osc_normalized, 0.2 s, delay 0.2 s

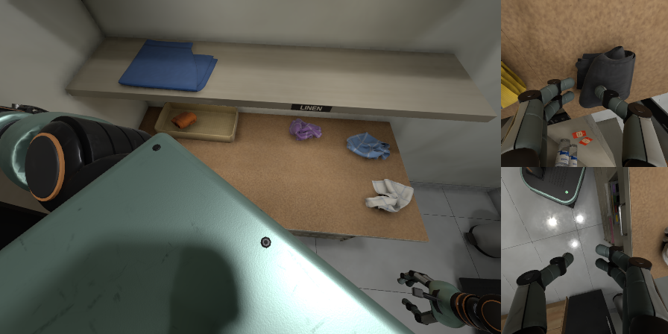R 340 -342 988, 4 10 -99, 91 41 7, 32, tips 0 -25 145, 12 24 147, -12 24 146. L 148 479 863, -13 -7 -99, 19 -98 4, 30, tips 0 24 145, 12 -23 146, -12 -23 147. Base. Head 40 62. Camera 101 42 1633, 36 30 -88, 64 -77 0

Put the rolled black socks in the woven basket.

[0.000, 0.000, 0.000, 0.000, 0.000, 0.000, 0.49, 0.000, 0.000, 0.000, 0.000, 0.000, 0.000, 0.000, 0.000, 0.000, 0.011, -0.066, 0.029, 0.096, -0.004, -0.002, 0.53, 0.000, 0.000, 0.000, 0.000, 0.000, 0.000, 0.000, 0.000, 0.000, 0.000, 0.000, 0.000, 0.000, 0.000]
